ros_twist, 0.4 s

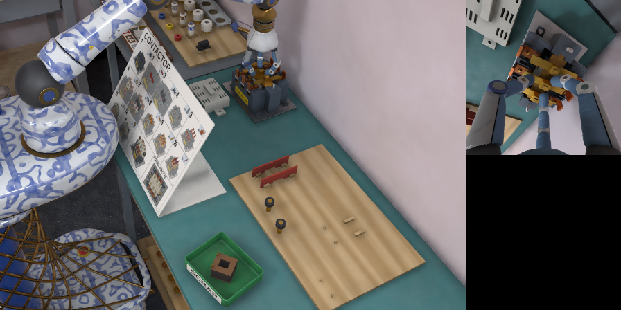R 680 22 961, 3 1 -100, 100 4 3, 31, tips 0 -25 147, 19 12 146, -20 13 146. Base. Camera -57 -1099 2006, 35 59 -73, 88 -47 4

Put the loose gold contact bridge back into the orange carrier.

twist: {linear: {x: -0.047, y: -0.088, z: 0.068}, angular: {x: 0.00, y: 0.02, z: -0.50}}
gripper: {position: 0.028}
thumb: {thumb_x: 0.000, thumb_y: 0.009, thumb_z: -0.003}
index: {index_x: -0.010, index_y: -0.006, index_z: -0.001}
middle: {middle_x: 0.012, middle_y: -0.005, middle_z: -0.003}
cmd_vel: {linear: {x: 0.000, y: 0.000}, angular: {z: 0.000}}
